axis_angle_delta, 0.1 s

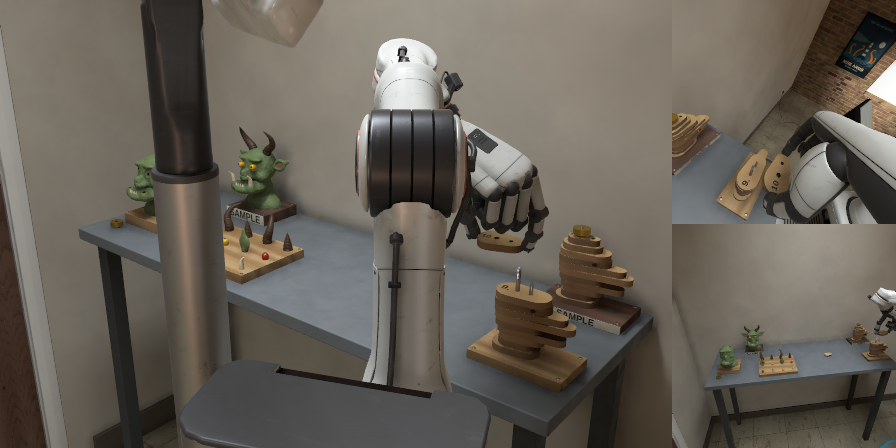R 541 -38 1098, 21 -7 -98, -33 -94 0, 46, tips 22 19 177, 22 110 178, 9 63 91, -14 59 81, -31 59 74. Base. Camera -558 -133 1513, 89 30 -35, 31 -95 -1

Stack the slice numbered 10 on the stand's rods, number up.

position: -1.2 -0.7 -1.9; rotation: 0.25 0.77 -0.59 5.9; gripper: 3.1; thumb: 0.0 0.7 -0.1; index: 0.1 -0.6 -0.1; middle: 0.0 0.0 0.0; ring: 0.0 0.0 0.0; little: 0.1 0.0 0.0
